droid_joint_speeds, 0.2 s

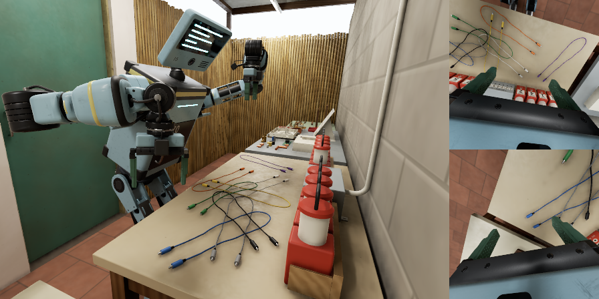R joints 54 91 -21 120 92 -100 76, 361 -473 181, -1 -6 -100, 73 68 -5, 110. L joints 133 29 -68 101 114 -116 81, 414 126 383, 0 0 -100, 0 100 0, 110. Torso joints 426. Base. Camera 727 -930 413, -37 90 -25, 92 39 3

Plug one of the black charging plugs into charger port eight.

[0.97, -0.53, -1.02, 0.18, -0.46, -0.17, 0.48, 0.00, 0.00, 0.00, 0.00, 0.00, 0.00, 0.00, 0.00, 0.00, 0.001, 0.000, 0.000, 0.00]
